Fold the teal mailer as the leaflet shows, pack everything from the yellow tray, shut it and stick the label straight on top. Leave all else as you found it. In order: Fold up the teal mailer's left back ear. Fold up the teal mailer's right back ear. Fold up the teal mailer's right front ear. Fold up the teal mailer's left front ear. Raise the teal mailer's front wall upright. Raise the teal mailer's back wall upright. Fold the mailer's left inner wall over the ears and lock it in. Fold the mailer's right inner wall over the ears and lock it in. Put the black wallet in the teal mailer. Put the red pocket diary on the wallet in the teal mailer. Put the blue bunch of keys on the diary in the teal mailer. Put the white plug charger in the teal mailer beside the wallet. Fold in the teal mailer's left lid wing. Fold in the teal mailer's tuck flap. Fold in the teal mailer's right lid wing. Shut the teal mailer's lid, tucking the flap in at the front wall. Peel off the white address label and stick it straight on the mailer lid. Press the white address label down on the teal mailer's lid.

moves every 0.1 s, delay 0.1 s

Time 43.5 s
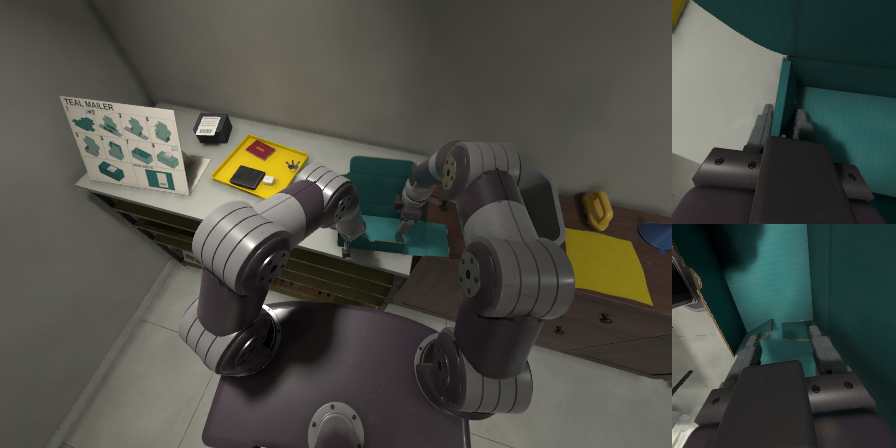C558 R552687367497600503513498599070e553577322 L504701376491582556597520487032e493590322 E509559

hold
R501502503500500500500 L501502503500500500500
hold
hold
hold
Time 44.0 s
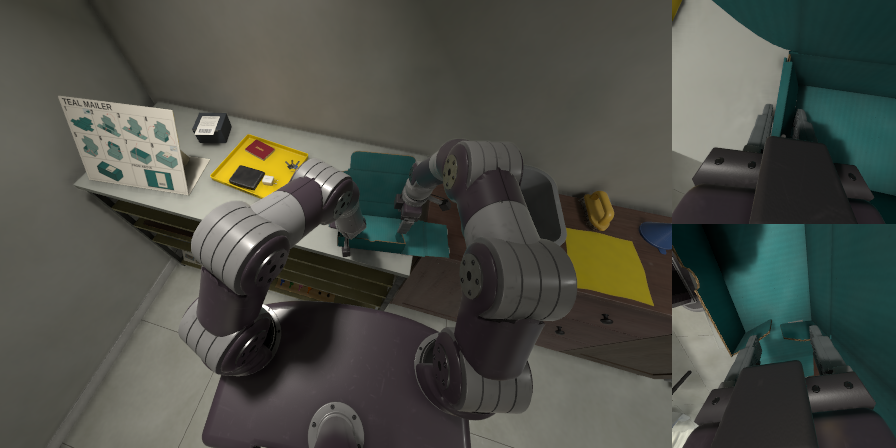C559 R552687366497600503513497599071e552575320 L504701375491584554597519487032e492588321 E509559

hold
R500509500 L500500503504501501490
R500513500 L500496505506501502500
R500514499 L501497504505502501490
L503498503504501501490
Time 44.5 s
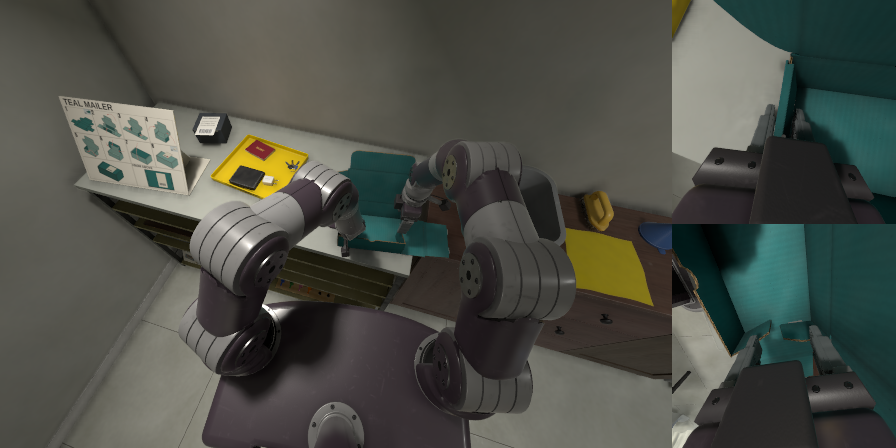C559 R553687367498600504513496599070e553576321 L503700376491582557597520487025e492589321 E509559

L503500502502501501490
hold
L503501502502500502500
hold
L503501502502500502490
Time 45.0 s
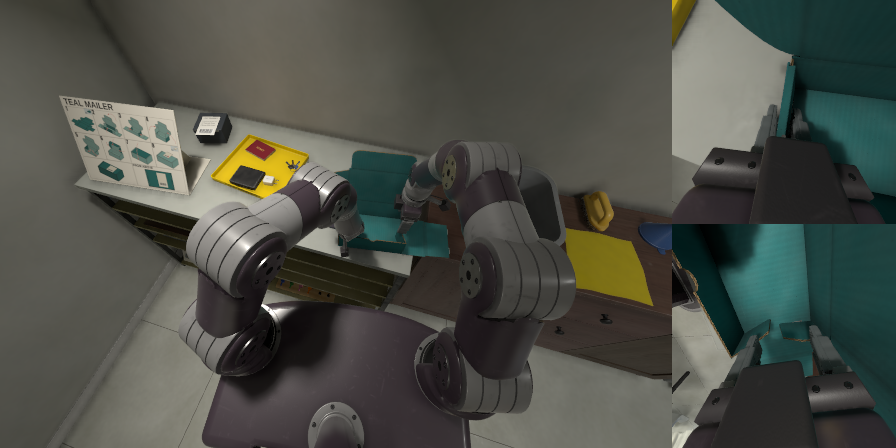C559 R553687367498600504513496599070e553576321 L504699376492581558597519487021e492589321 E509559

hold
hold
L502503502502500504510
L502504502502500504504
L501504502
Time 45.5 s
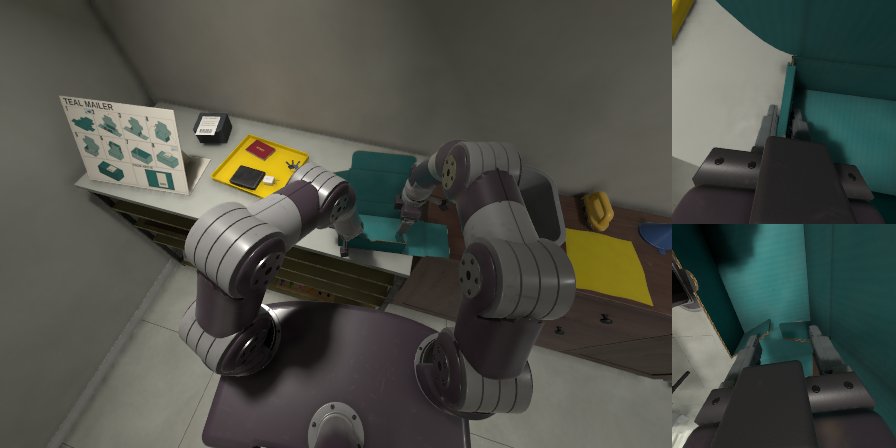C559 R553687368498600504513496599070e553576321 L504700376494581558597518486025e492589320 E509559

L500506502
L500510502
R502513498497500501500 L501514501
L501520502
L501524502
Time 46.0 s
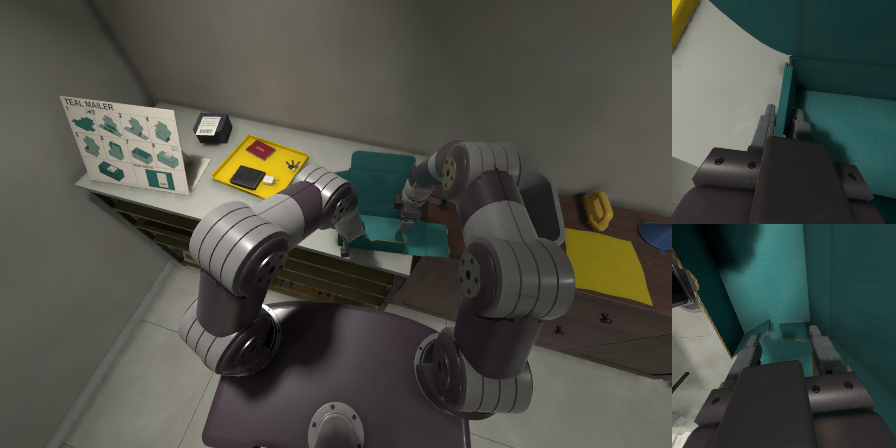C558 R553687368498600505513496599070e553577322 L504700377492580559597520486026e493590322 E509559

L501524502501499501500
R502502504499500500500 L502502504500500500500
L502501504501500501500
hold
hold
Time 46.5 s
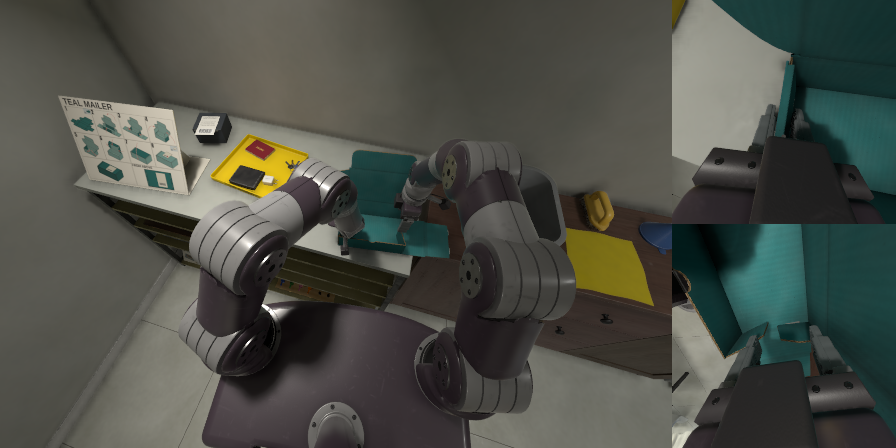C559 R552687368498600505513496599070e552576320 L504700376492583555597519485026e492588321 E509559

hold
hold
hold
R501497495498501505514
R502492490497501510500
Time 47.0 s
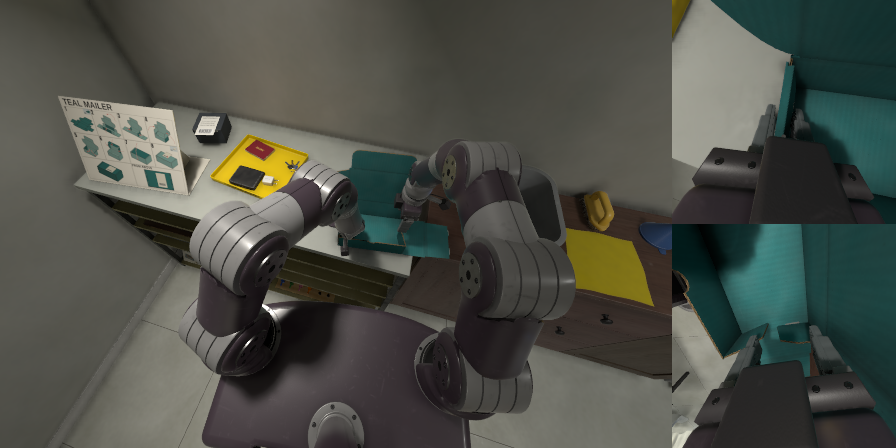C559 R553687368498600505513496599070e552576321 L504700376492582557597520485025e492589321 E509559

R502495488498501511500
R501501490500500509500
R501506494500500506500 L500504500
R501509498500500502484
R500509499
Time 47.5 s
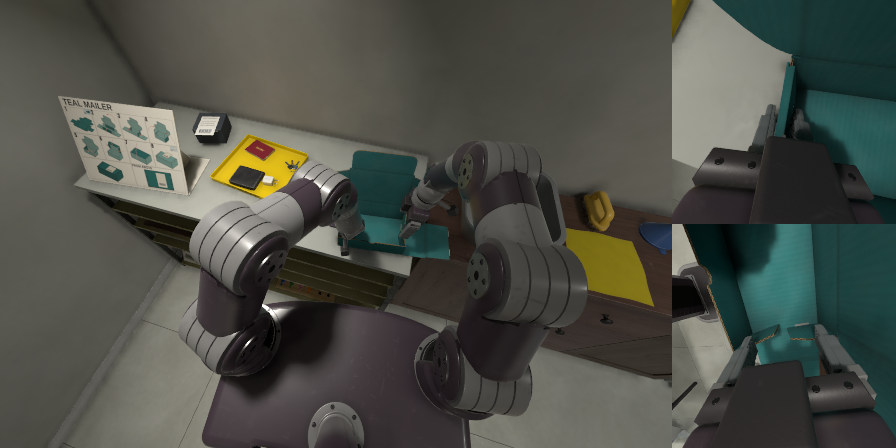C559 R553686363482598502515500599084e558575319 L504700376492582557597520485025e492589321 E509559

R500509499
R501510498
R501511498
R501513498
R501514498
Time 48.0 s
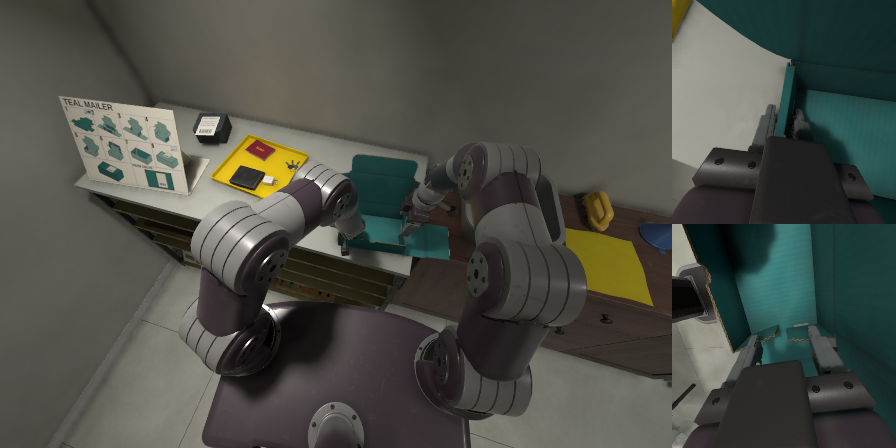C559 R554687364482598503515499599067e559576320 L504700377492582557597520485025e492589322 E509559

R501515498
hold
hold
R501514498498501501494 L501504501503501501500
R501514498498501502500 L501504502505501501500
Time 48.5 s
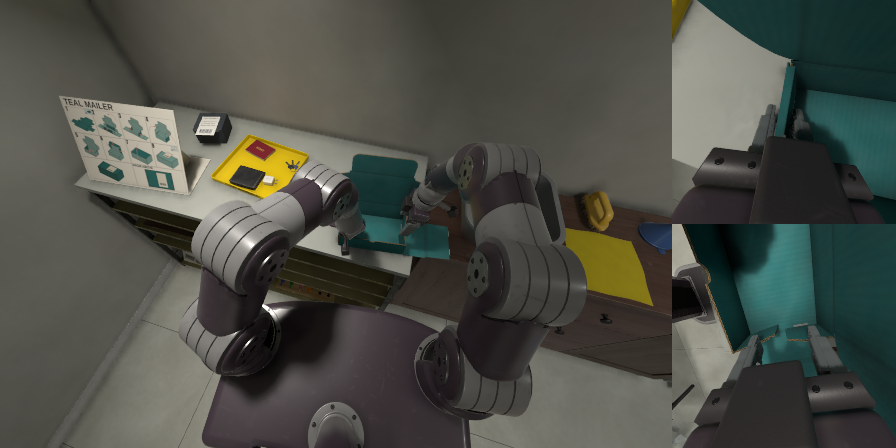C559 R554687365482598504515499599065e559576320 L504700377492582557597520485025e493589322 E509559

R501512499 L501506502
L501510501503501501493
L500513501
L500515500501500501493
L500518500
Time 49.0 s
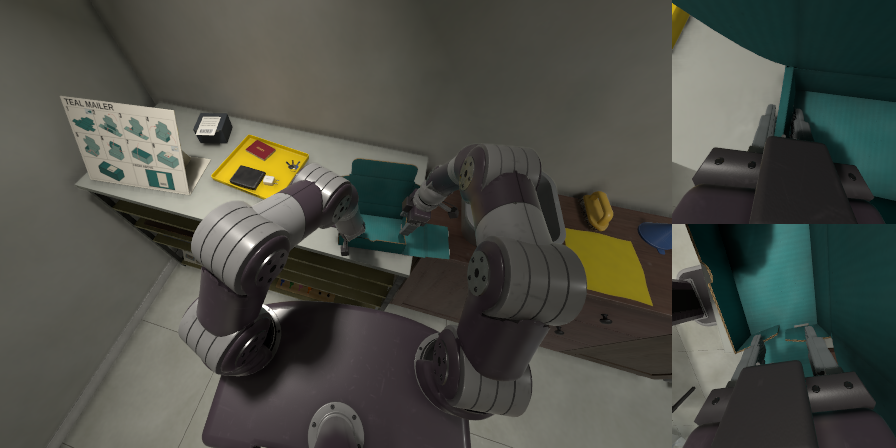C558 R554687365481598504516499599058e560577321 L504700378493580560597521485025e493590322 E509559

L500520501
L500520501502500501500
hold
hold
R502502503500500500500 L502502503500500500500
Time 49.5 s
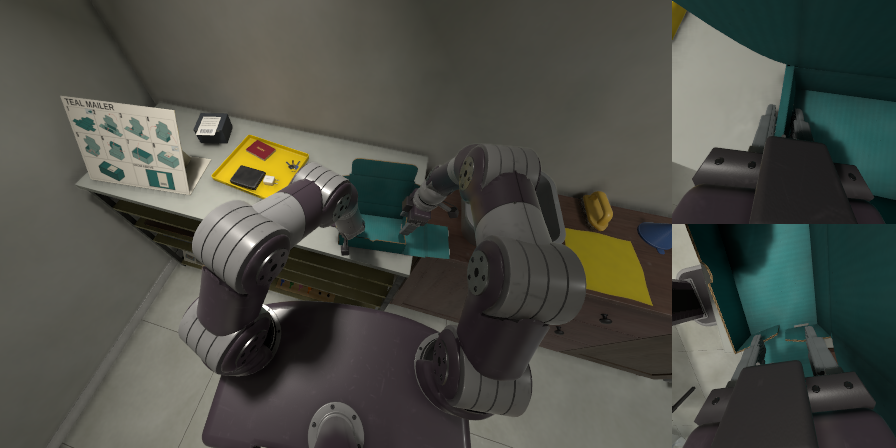C558 R554687365481598504516499599058e560577321 L505700378493581558597519485024e493590323 E509559

hold
hold
hold
hold
R500507500 L500506500
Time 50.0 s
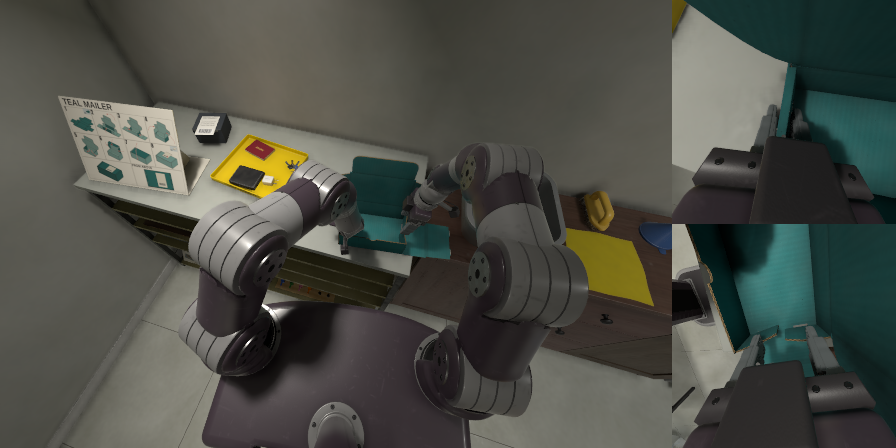C559 R554687364481598505516499599060e559576319 L504700377494582557597518484022e491589321 E509559

R500510500 L500509500501500502510
R500511500499500500500 L500510500501499503505
L499511500501499504500
L498509501502500505500
L498510501503499505500
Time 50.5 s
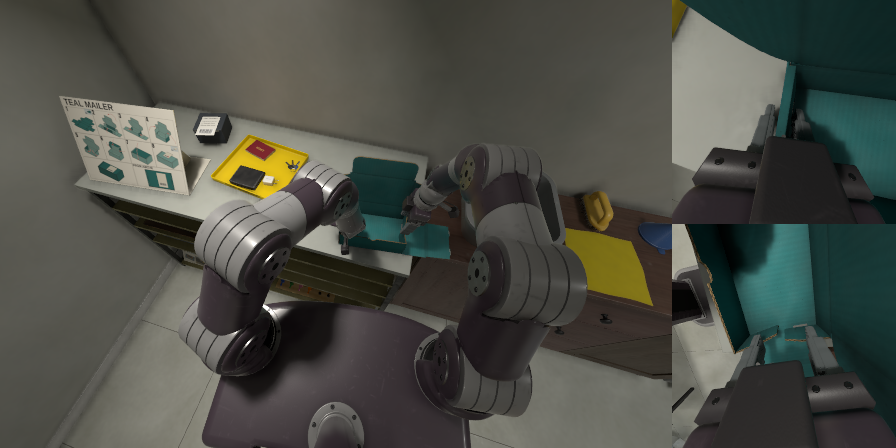C559 R554687365481598505516498599060e560577320 L504701378492582557596521484027e493590323 E509559

L499515501
L499520501502499502500
L499520501
hold
hold
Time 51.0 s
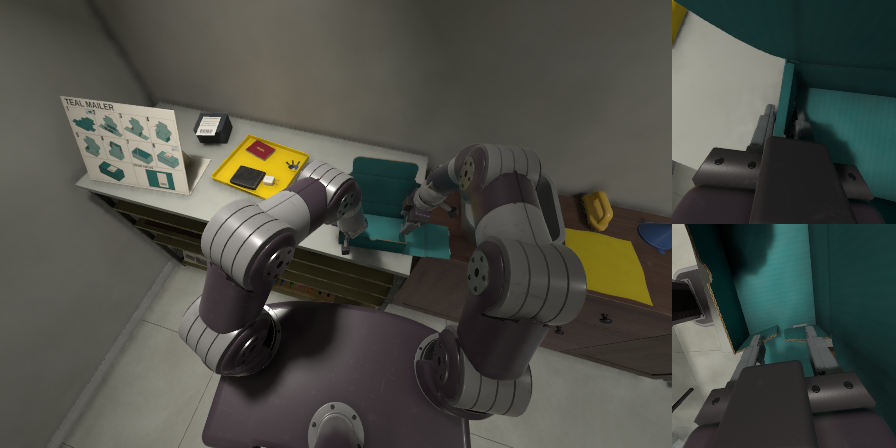C558 R555687366481598506516497599059e560577321 L504702379489582556596524483028e494591325 E509559

hold
R503499499498502501500 L501511503505500496493
R508490498499507501460 L504506502505500490488
R519489495501518500460 L503505502505500488500
R529494491502528500460 L502506502504500489500
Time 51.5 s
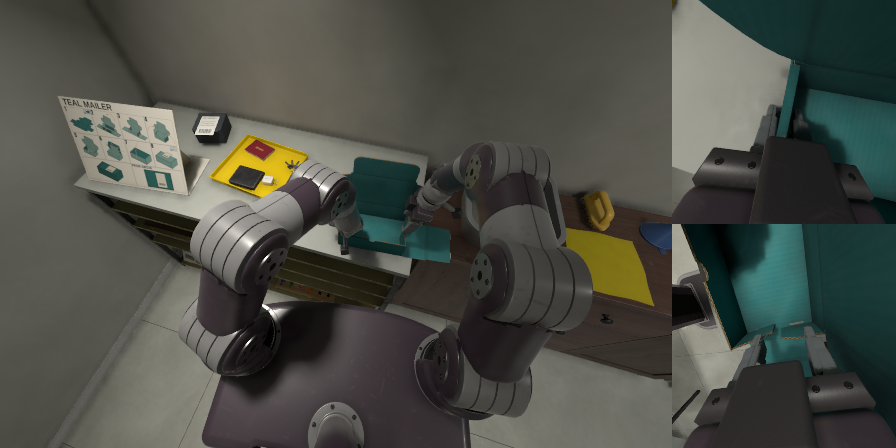C559 R556685364481598507524498597040e560575318 L505701377497583555598514483021e491589322 E509559

R534501489503532501475 L500507501504500494500
R534506490503533501500 L499507501504501498500
R534508491502533500500 L498508501503501499495
R534508490502533500500
R534508489503533500500
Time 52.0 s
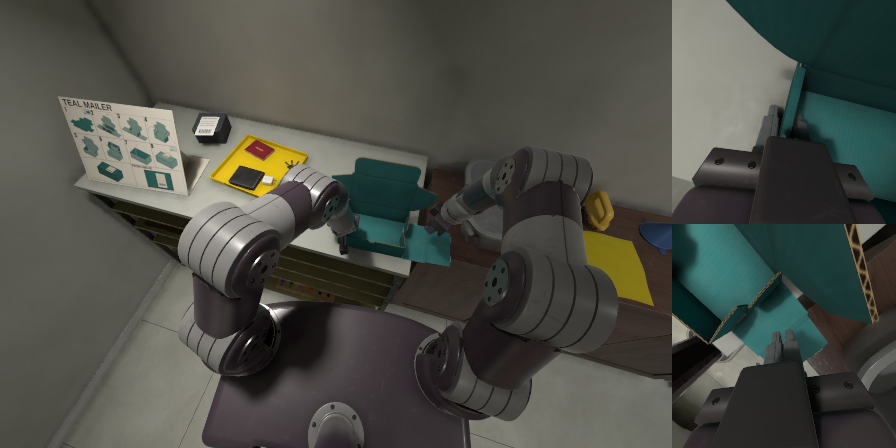C559 R572686359487597520571495571006e568572312 L505701377503583556599506484019e487590320 E509559

R534508489503533500500
R533509491503533500500
R532512492503533500500
R527518495503533500500
R520525500503531500500
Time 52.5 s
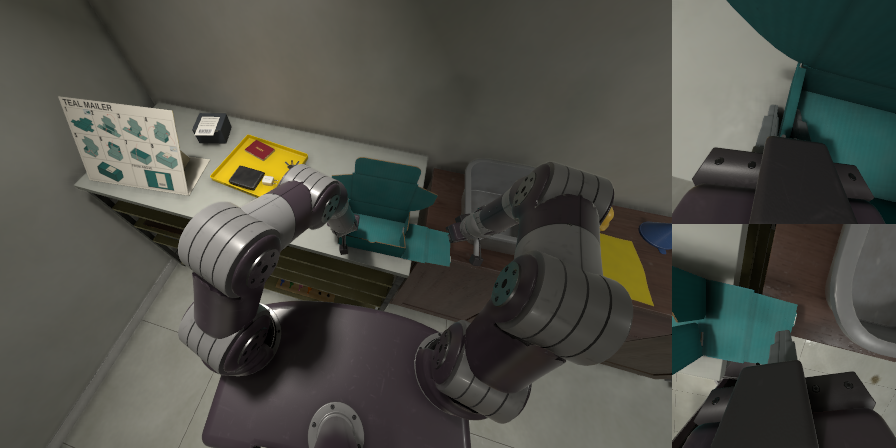C559 R593692353503595530599494509000e575575307 L505701378504583556599506484019e487590320 E509559

R511528503502522500500
R505526505501512500500
R501519504
R498512502500501499500
R494506502
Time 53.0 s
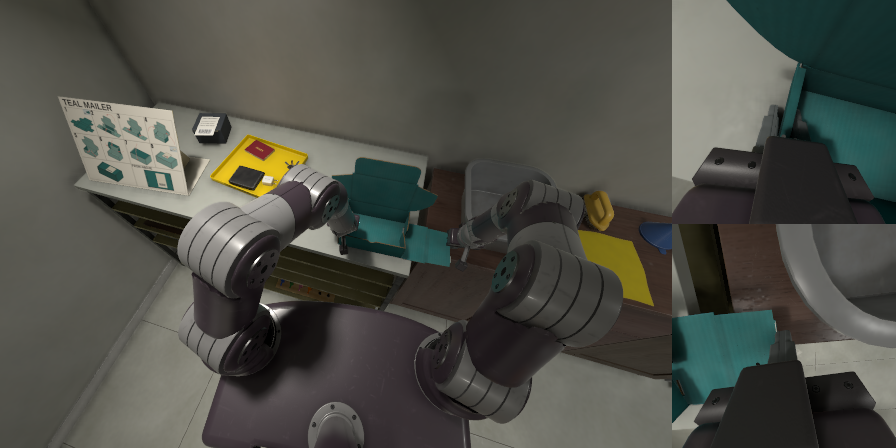C559 R598704354511595529598495481000e576587309 L505701377504583556599506484019e486590320 E509559

R491502503
R491500502
R491499502
R491497501
R491495501
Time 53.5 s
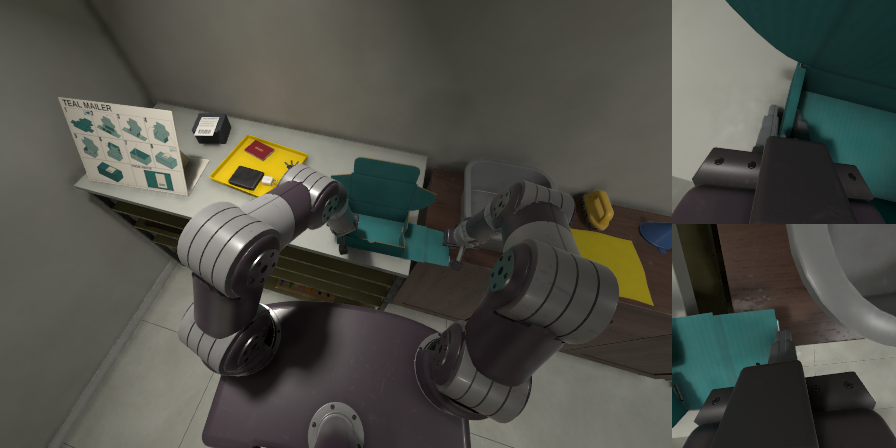C559 R596706355513595529598492480000e574588311 L505701378503583556599506484019e486590320 E509559

R492490501500498503500
R492485501500498504500
R490482501501497507500
R487482502502495512500
R484483502506493517500
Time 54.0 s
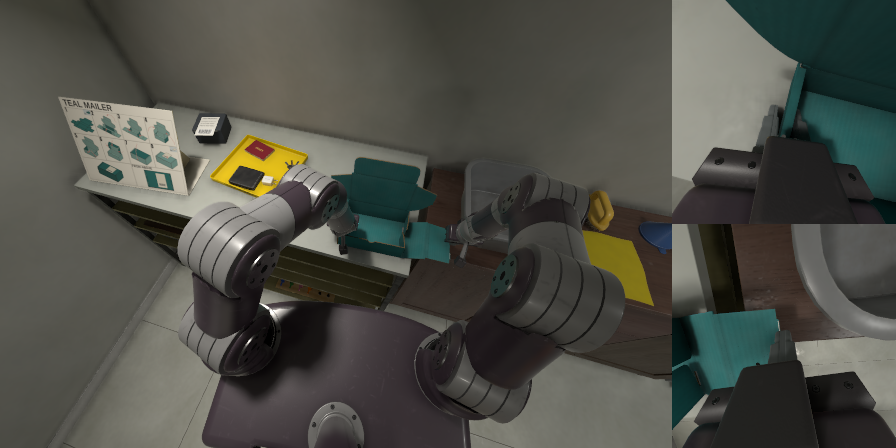C559 R594699355507595531598499482000e575583310 L505701378504583556599506484019e486590320 E509559

R483485503510491521500e513503480
R483488503513489524500
R484492505515488524500
R484500504515489520500
R484507503514491515500
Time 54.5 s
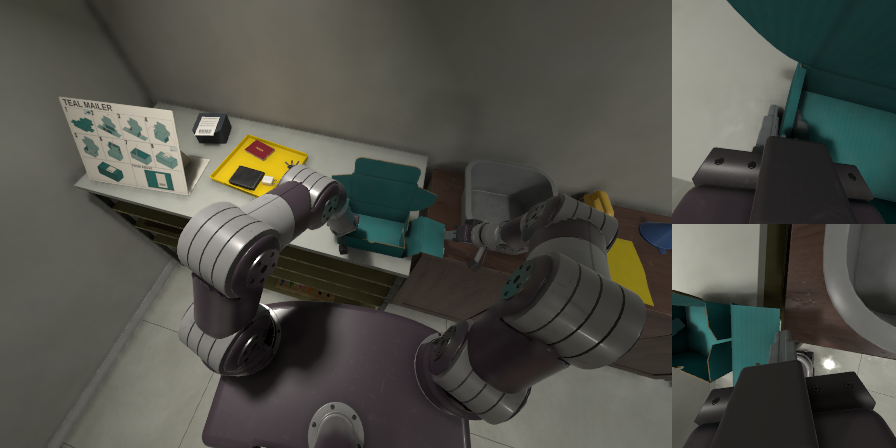C559 R588693357470584545594534500000e582586301 L505701378504583556598506484019e486590320 E509559

R485515502509494509500
R485516502503497505500
R483499502498498502500
R482479502494499502500
R477470504488499503500
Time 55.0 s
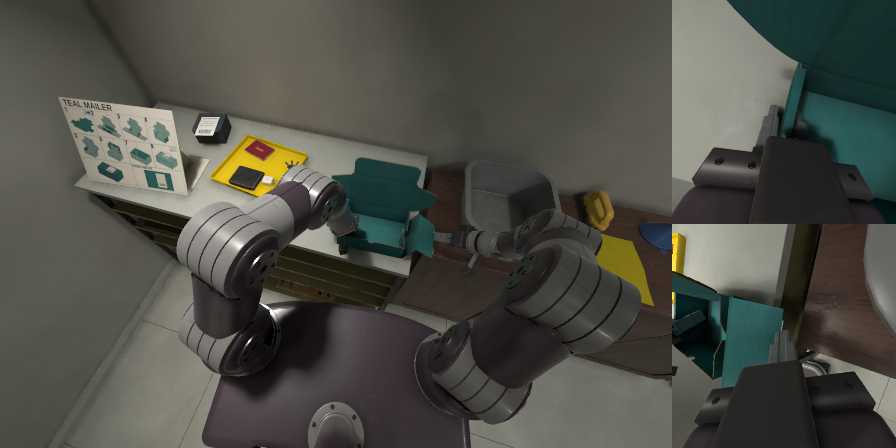C559 R581697358453572551587547512000e585595301 L505701377504583556598506483019e486590320 E509559

R473471506484499505536
R474479508484499504500
R473489507484499505540
R474496506485499504540
R480498504487499503500
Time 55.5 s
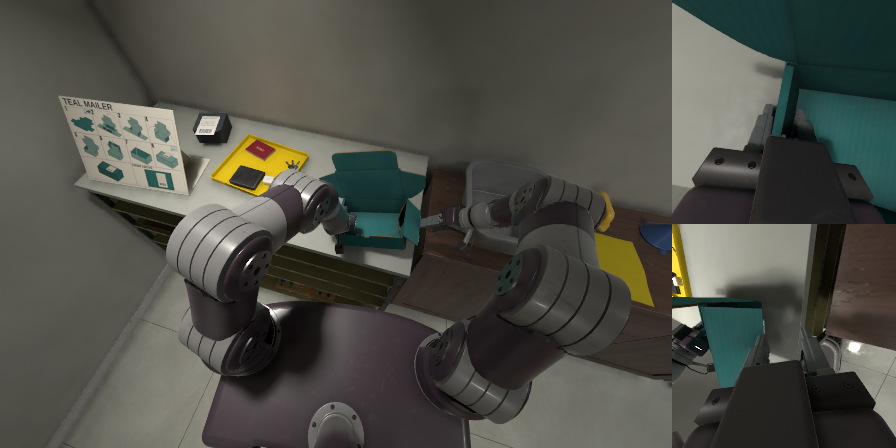C559 R570685361449581529584553498063e580583307 L506701377510583555598501480028e484591318 E509559

R491501503492500501500
hold
R496499502500499501500
R496499501
hold
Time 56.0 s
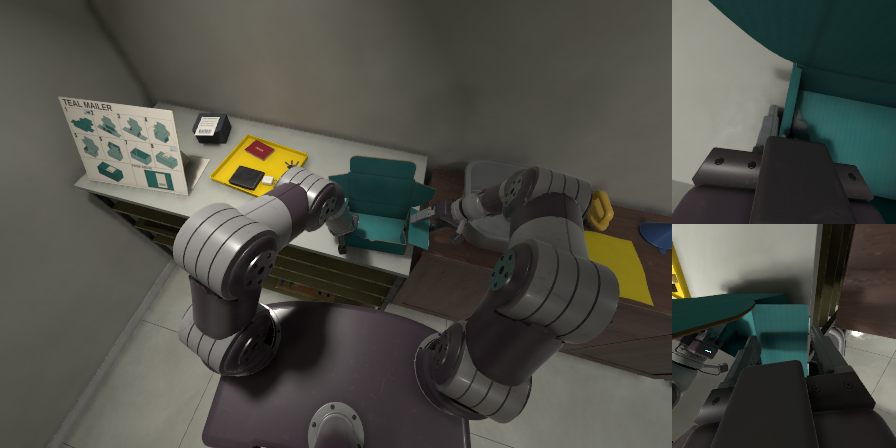C559 R566685363449583521584554493073e576582312 L506701378506583556598504482018e485590320 E509559

hold
R502505497499500501500 L498509501503499502490
R505507494498501501487 L499509501503500502500
R501496494498501501500
R492481496498500501500
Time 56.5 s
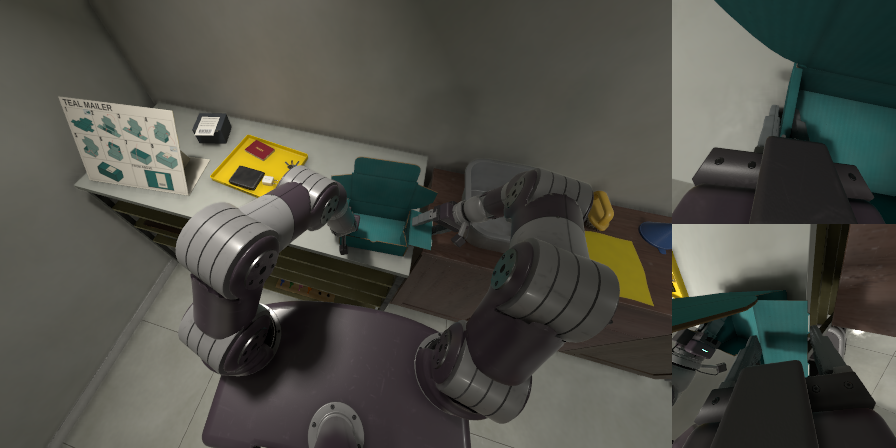C559 R567686361448583520584554491071e578583312 L506701377505583556598505482016e486590320 E509559

R480474500
R473474505
R466480506
R461489507
R460501507499499503500
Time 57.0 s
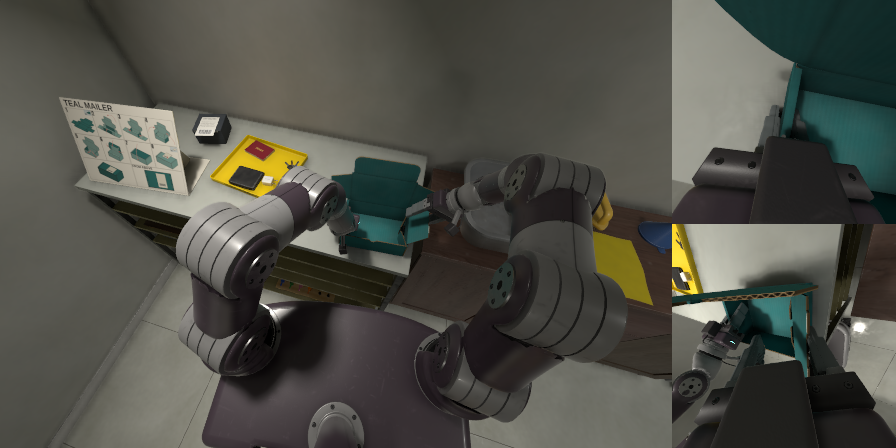C558 R559673362449584520584553490061e570572310 L506701378506583556598506482015e485591321 E509559

R464511506499499504500
R476510506500499504500
R484512503501500504500
R489512502
R493511502500500501500
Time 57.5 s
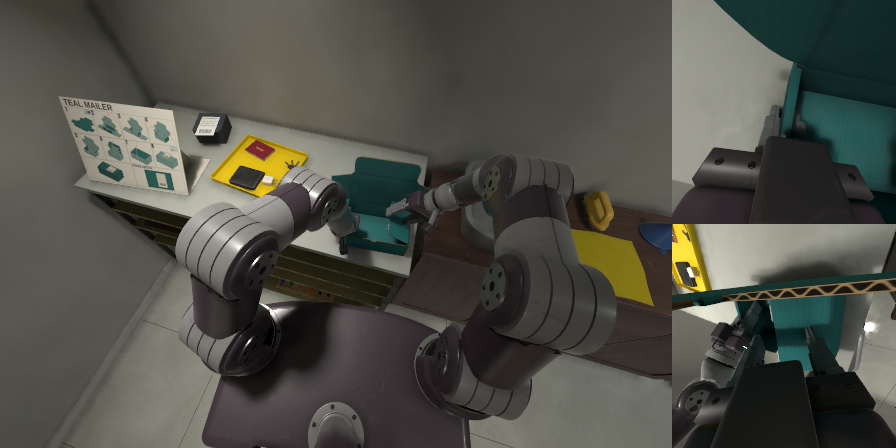C559 R544677364445581519582557491060e564575312 L506701378506582556598505482015e486590320 E509559

R496507501
R498503501
hold
hold
R501507502497502489481
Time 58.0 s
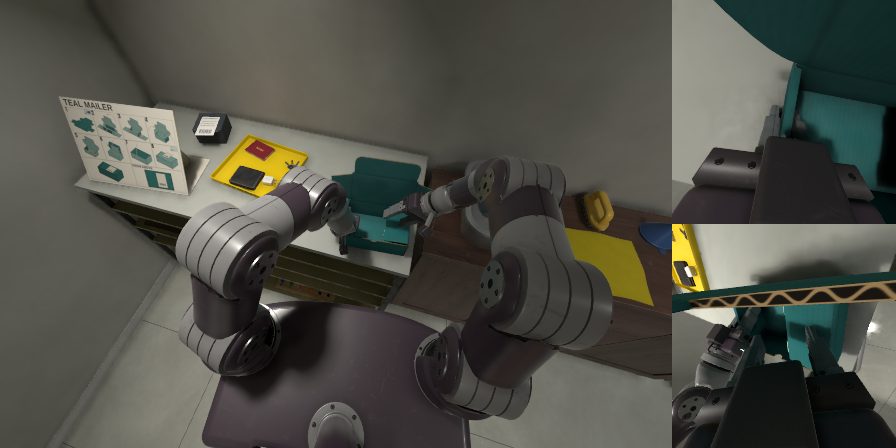C559 R543679364445581519581557491060e564577313 L506701378506582556598505482015e486590320 E509559

R505512502495504477460
R508512501495504472473
R510510500496504470495
R508508500496503471500
R503505501496503474526
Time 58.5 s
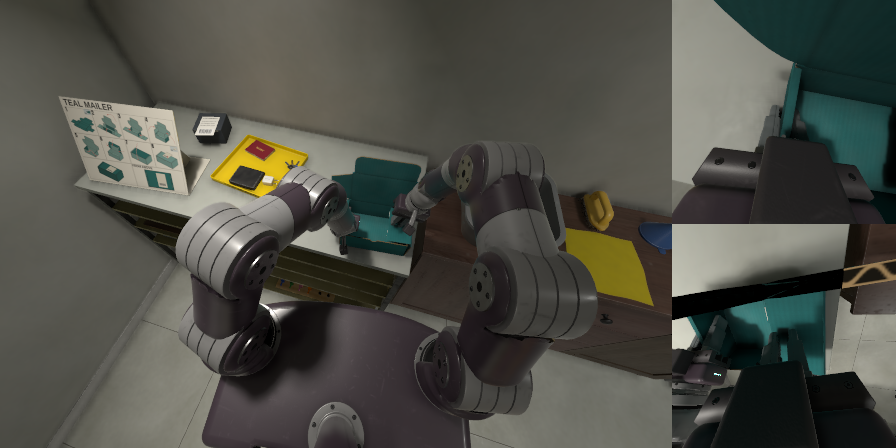C559 R547684364485598514597517483014e555572316 L506701378506582556598505482015e486590320 E509559

R504502502498503482500
R508499502501501491540
R513499501501500497522
R516501500
R511501500
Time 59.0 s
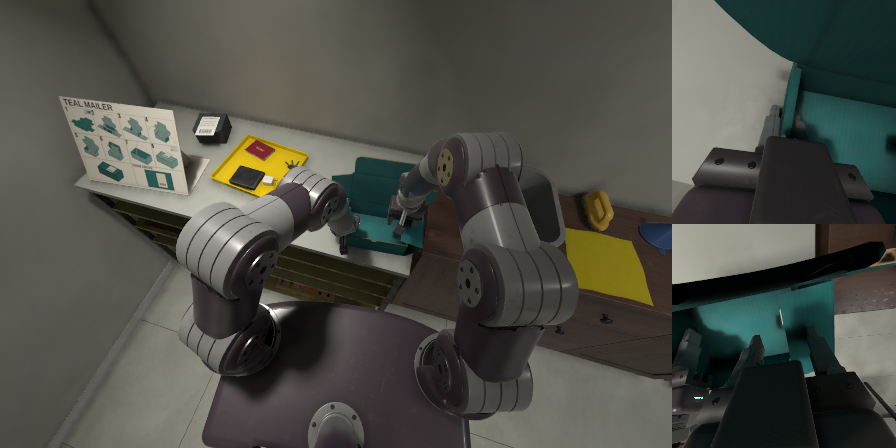C559 R551685364507599512598495480062e548570319 L507701378506582556598505482015e486591320 E509559

hold
hold
hold
hold
R511489498502499505500
R524478494504498511488
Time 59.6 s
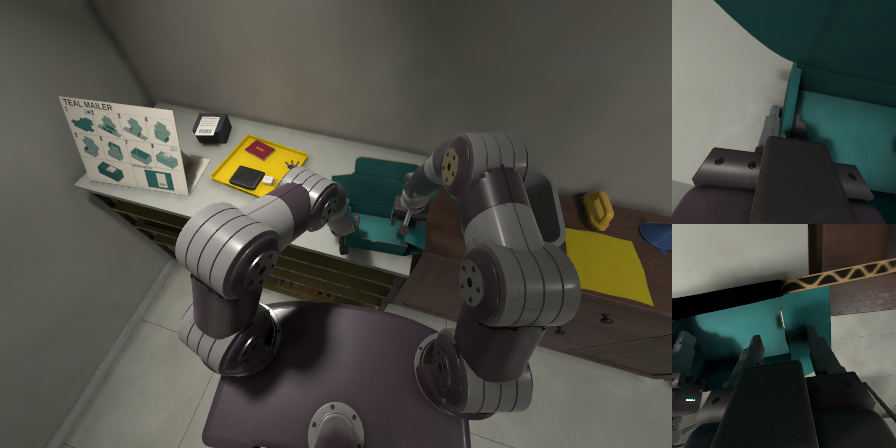C559 R553685364507599512598495480062e549570319 L506701378506582556598505482015e486590320 E509559

R532469492506498516500
R535468492508497518460
R548478491510496518460
R560493490510496516479
R553507490510495515500
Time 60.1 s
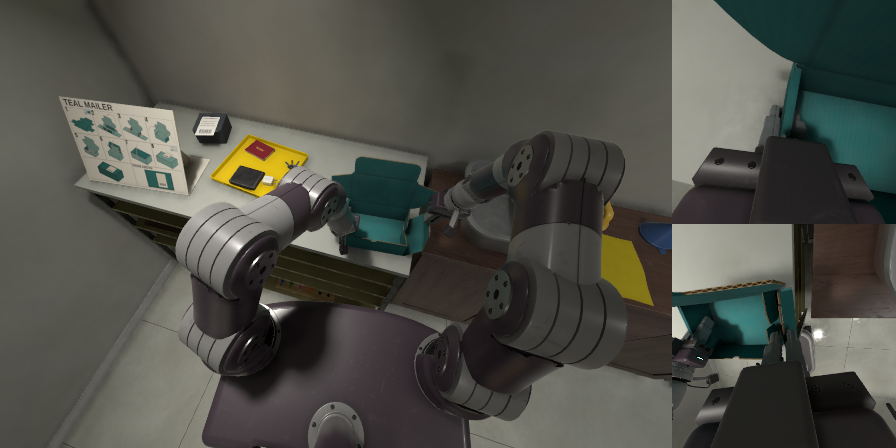C559 R571671359479595524596525486010e568562306 L507701378506582556598505482015e486591320 E509559

R537516492510495513500
R518512496506498507500
R505504499502499502500
R499500500
hold
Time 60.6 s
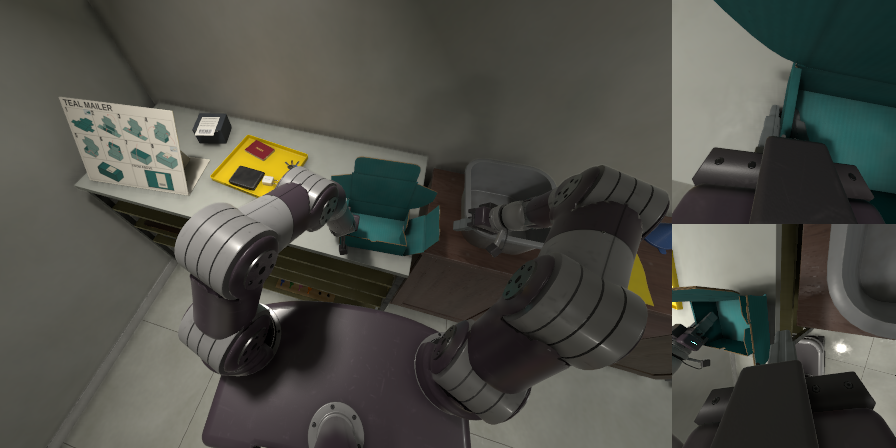C559 R588675356460585535590544496000e585572302 L506701378506582556598505482015e486590320 E509559

hold
hold
R498500501
R497501502
hold
R499500501
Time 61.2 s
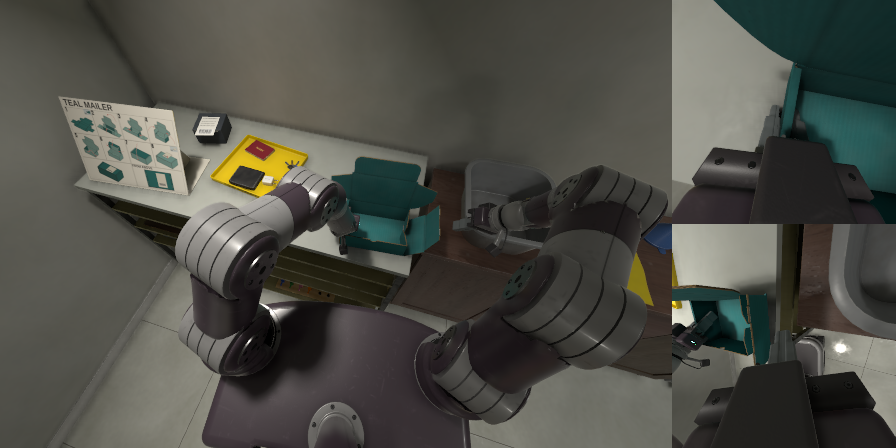C559 R588676356460585534590544496000e585572302 L506701378506582556598505482015e486590320 E509559

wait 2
R486512503497499505500
R473523506495498509500
R468521509494498510500
R468511510493499509500
R471501508494499506500
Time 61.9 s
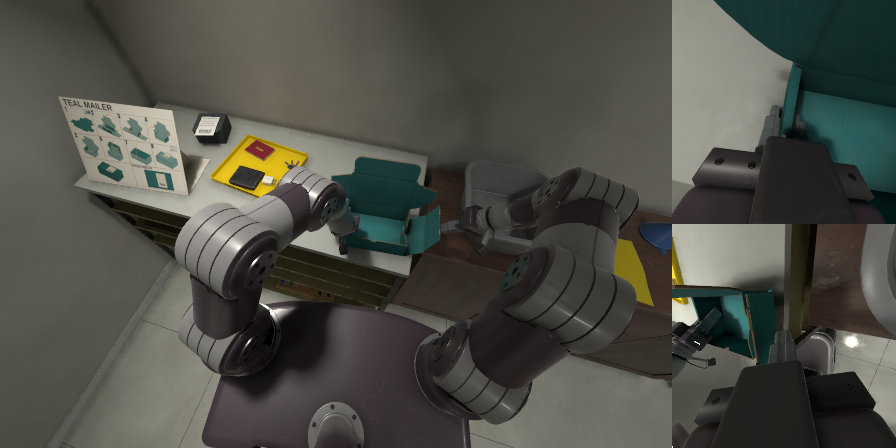C559 R579682357451582528585553495000e585579308 L506701377506582556598505482015e486590319 E509559

R476495506496500502536
R483497504497500500500
R489502504499500498540
R491505504500500498536
R490503504500501498500
